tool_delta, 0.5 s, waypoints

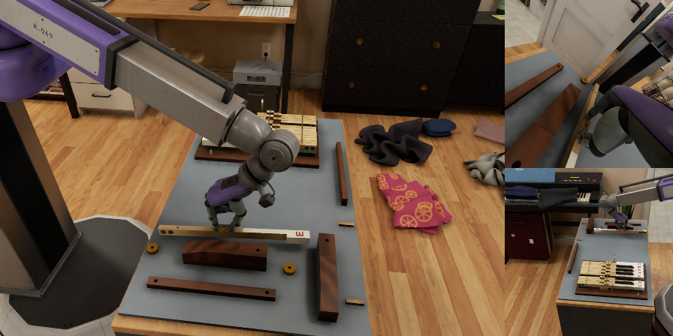R -61 599 569, 0 100 0, -99 0 11, 2, tips 15 32 121, 17 65 123, 7 32 73, -8 28 66, -16 31 57. Base. Camera 663, 0 61 79, 100 0 0

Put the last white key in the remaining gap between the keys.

R495495426501500489498t502518493i502481495m500500497r500500497l501500501
